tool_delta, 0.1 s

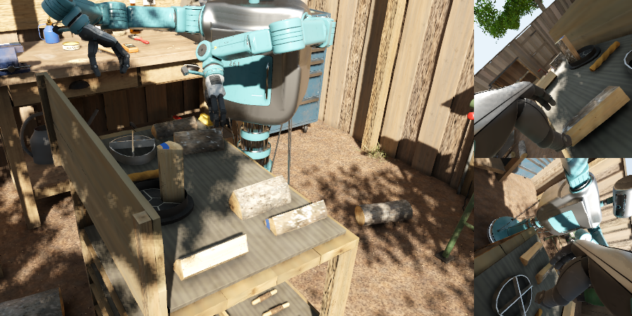R -371 379 1231, 22 91 -35, 82 2 57, 61, tips 15 9 125, 21 84 125, 4 85 126. L -54 520 1204, 5 98 -18, -28 19 94, 65, tips 15 -7 125, 21 -87 126, 4 -87 125. Base. Camera 620, 1 48 88, 100 -2 0

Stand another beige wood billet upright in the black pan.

R500500500500500500501t500500500i500500501m500501500 L500500507500500499501t500500500i500500500 B500500500
